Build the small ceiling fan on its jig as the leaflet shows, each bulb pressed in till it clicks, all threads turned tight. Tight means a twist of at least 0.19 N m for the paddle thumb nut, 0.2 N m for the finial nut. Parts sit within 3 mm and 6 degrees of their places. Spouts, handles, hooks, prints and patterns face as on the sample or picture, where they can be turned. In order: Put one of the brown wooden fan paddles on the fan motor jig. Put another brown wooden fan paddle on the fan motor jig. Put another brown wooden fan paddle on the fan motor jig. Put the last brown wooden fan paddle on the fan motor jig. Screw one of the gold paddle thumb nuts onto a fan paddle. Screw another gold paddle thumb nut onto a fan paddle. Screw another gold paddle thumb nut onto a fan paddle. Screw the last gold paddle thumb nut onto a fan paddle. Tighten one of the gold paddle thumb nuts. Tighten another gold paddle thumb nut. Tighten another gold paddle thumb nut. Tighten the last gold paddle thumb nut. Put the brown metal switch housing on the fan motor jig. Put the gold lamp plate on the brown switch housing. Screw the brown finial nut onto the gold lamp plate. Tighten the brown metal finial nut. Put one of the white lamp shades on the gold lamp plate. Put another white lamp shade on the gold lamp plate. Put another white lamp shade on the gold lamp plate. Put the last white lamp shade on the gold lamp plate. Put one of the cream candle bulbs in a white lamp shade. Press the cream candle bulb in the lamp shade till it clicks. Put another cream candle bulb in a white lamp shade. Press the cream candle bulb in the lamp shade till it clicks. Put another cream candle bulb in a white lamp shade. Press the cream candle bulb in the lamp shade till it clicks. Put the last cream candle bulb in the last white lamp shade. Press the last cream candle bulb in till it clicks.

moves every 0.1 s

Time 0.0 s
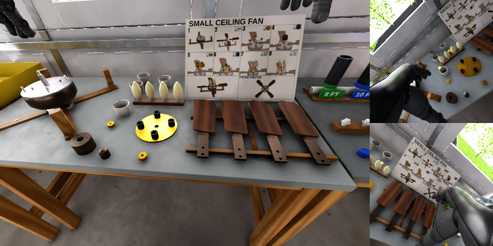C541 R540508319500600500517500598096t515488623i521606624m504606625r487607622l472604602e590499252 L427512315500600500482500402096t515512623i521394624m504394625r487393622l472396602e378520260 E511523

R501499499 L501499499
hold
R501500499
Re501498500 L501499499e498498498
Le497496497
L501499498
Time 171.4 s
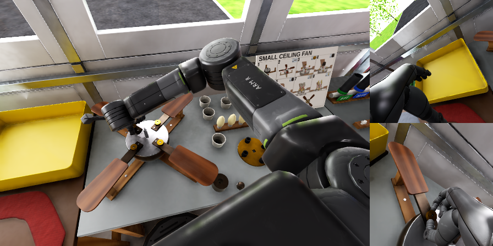C552 R448634347500600500500500600009t515529607i518563609m506544565r491540558l479540552e521558339 L369581290500600500547500412096t515512623i521394624m504394625r487393622l472396602e370541190 E472552

R502499499500553500500t506525484i505475482m500501498l500501499
R502499499500553500500r499501499l500501499
R502500499500554500500
R502500499500549500500
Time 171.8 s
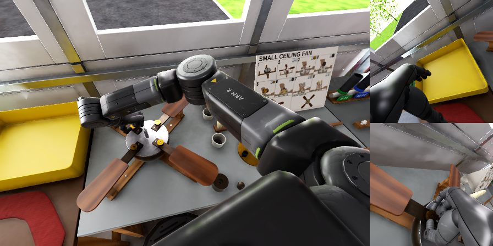C552 R448634347500600500565500576009t515529607i519563609m506544563r490542556l478542551e508565332 L369581290500600500547500412096t515512623i521394624m504394625r487393622l472396602e370541190 E472552

R502500499500541500500r500502499
R502500499500534500500
R502500499500531500500
R502500499500530500500
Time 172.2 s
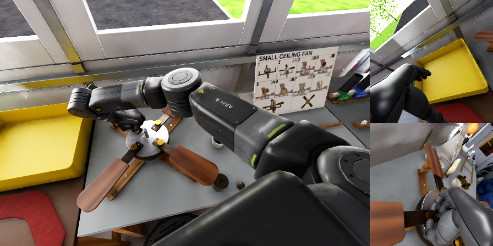C552 R449634347500600500594500534009t516530607i519563609m506545563r490543556l478542551e499569325 L370581290500600500547500412096t515512623i521394624m504394625r487393622l472396602e370541190 E472552

R502500499501530500500
R502500499501524500500
R502500499500513500500
hold
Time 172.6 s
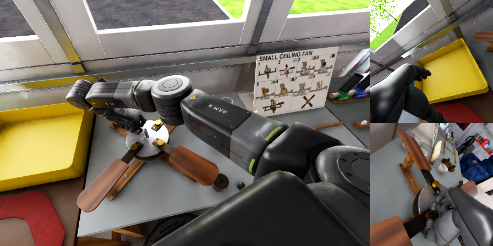C552 R449634347500600500600500502009t516530607i519563609m506545563r490543556l478542551e494570320 L370581289500600500547500412096t515512623i521394624m504394625r487393622l472396602e370541190 E472552

hold
hold
R502500499500506500500
R502500499500512500500
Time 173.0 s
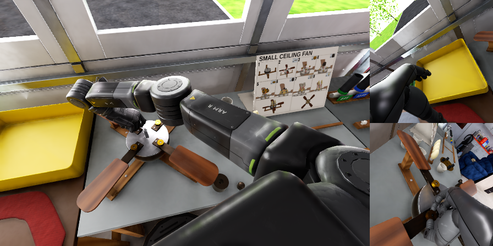C552 R449634347500600500600500499009t516530607i519563609m506545563r490543556l478542551e494570320 L370581289500600500547500412096t515512623i521394624m504394625r487393622l472396602e370541190 E472552

R502500499501516500500
R502500499501515500500
R502500499500510500500t507525484
hold
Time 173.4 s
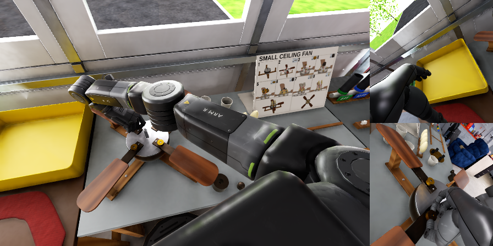C552 R449634347500600500598500480009t515530607i519563609m506545563r490543556l478542551e490570316 L370581289500600500547500412096t515512623i521394624m504394625r487393622l472396602e370541190 E472552

hold
hold
R502500499501505500500
R502500499501510500500e491501491
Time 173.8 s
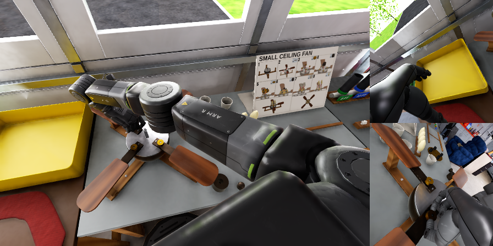C552 R448634347500600500597500475009t516530607i519563609m506545563r490543556l478542551e489570315 L370581289500600500547500412096t515512623i521394624m504394625r487393622l472396602e370541190 E472552

R502499499500513500500
R503499498500511501500
R503498498501508501500
hold
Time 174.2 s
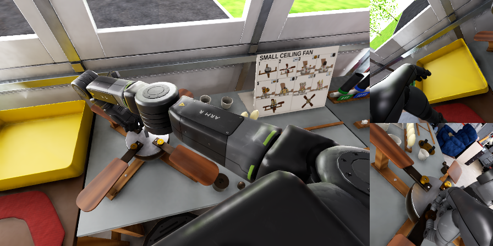C552 R449633346500600500592500462009t516529607i519563609m506545563r490543556l478542551e487569313 L370580289500600500547500412096t515512623i521394624m504394625r487393622l472396602e370540190 E472552

hold
hold
hold
Rt508526483i505475483
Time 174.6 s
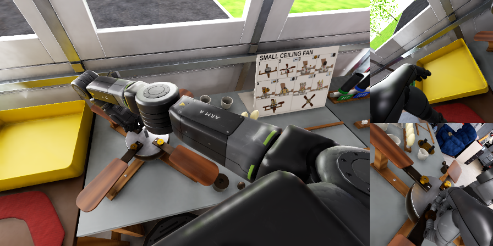C552 R449633346500600500592500462009t516529608i519563609m506545563r490543556l478542551e487569313 L370580289500600500547500412096t515512623i521394624m504394625r487393622l472396602e370541190 E472552

hold
hold
hold
hold
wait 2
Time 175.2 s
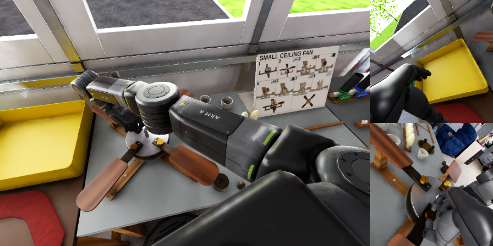C552 R449633346500600500592500462009t518529608i518562609m506545563r490543556l478542551e487569313 L370580289500600500547500412096t515512623i521394624m504394625r487393622l472396602e370541190 E472552

Rt504517491i503484491
R503500500500499500500t501503499i501497499
Rt500499500i500501500
Rt500498500i500502500
R503499500500498500500t500498500i500502500
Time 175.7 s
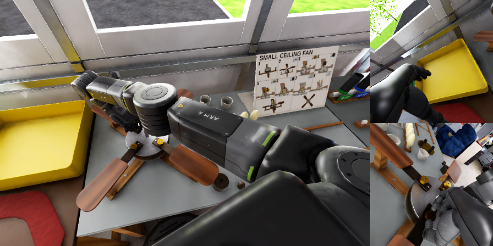C552 R449634346500600500593500462012t518528608i518563609m506545563r490543556l478542551e486569312 L370580289500600500547500412096t515512623i521394624m504394625r487393622l472396602e370541190 E472552

Rt500497500i500503500
R502499500501495501500t499493499i499508499m500499503r500498502l500499502
R502499500501490501500t499492500m500500506r500499504l500499503
R502499500500480500500t499496499m500500506r500498507l501498506
